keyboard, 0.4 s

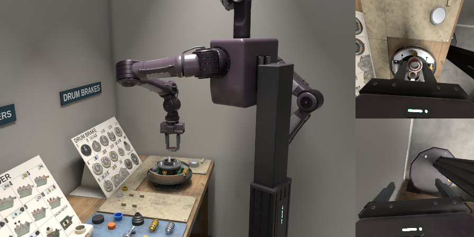R 447 775 1501, 1 100 1, 3 1 -100, 110. L -33 492 1444, 0 100 0, 97 0 -25, 41. Base. Camera 1502, 0 24 97, 100 2 0

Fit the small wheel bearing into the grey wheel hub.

R> s1 L> a16 r3 s58 x10
